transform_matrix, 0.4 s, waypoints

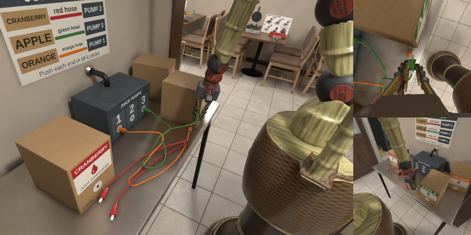R 466 68 127, 17 -2 -99, -77 -62 -12, 18. Base. Camera 35 769 686, 51 -64 -58, -74 -67 9
matrix: 0.611 -0.773 0.171 0.466 -0.782 -0.623 -0.023 0.068 0.124 -0.120 -0.985 0.127; gripper: 0.018
base: 0.000 0.000 0.000

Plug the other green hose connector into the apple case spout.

matrix: 0.919 -0.356 0.166 0.434 -0.363 -0.932 0.009 0.001 0.152 -0.069 -0.986 0.124; gripper: 0.000
